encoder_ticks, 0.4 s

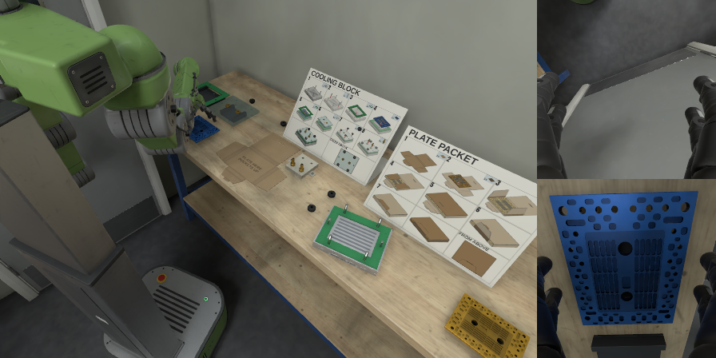R joints -29 36 26 33 141 117 12, 578 85 42, -1 0 -100, -93 37 1, 126, tips 18 -80 143, 18 79 143, -18 80 143, -18 -79 144. L joints 80 -3 -4 123 66 -155 -59, 133 490 -9, 0 0 -100, -70 71 0, 126, tips 18 74 147, 18 -74 147, -18 -74 147, -18 74 147. Torso joints 749. Base. Camera -305 -644 832, 64 28 -71, 41 -91 0
1713,2461,2341,2426,3648,3384,2182,126,18,-80,143,18,79,143,-18,80,143,-18,-79,144,2957,2011,2001,3443,2796,289,1373,126,18,74,147,18,-74,147,-18,-74,147,-18,74,147,749,0,0,2048

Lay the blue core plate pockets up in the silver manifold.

1713,2465,2320,2427,3664,3356,2197,125,18,-75,145,18,72,147,-18,73,146,-18,-71,147,2957,2011,2001,3443,2796,289,1373,126,18,74,147,18,-74,147,-18,-74,147,-18,74,147,749,0,0,2048
